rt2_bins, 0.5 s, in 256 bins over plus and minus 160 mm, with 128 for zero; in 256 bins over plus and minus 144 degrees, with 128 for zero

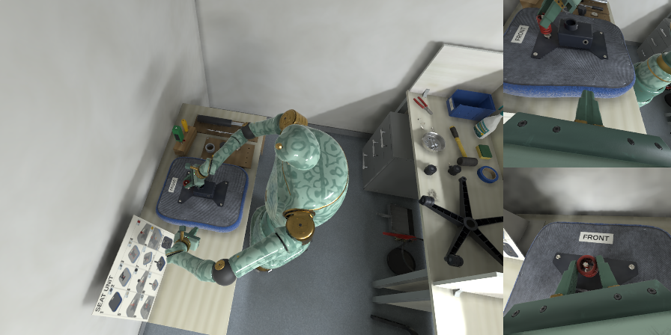R 573 -102 127, 67 13 -73, 19 -98 0, 34. L 492 160 150, -24 -70 -67, -95 33 0, 0. Base. Camera 263 524 1517, -3 -47 -88, -100 -2 4

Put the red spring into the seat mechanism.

0 128 128 121 128 128 128 198 128 128 128 128 128 128 255 128 128 128
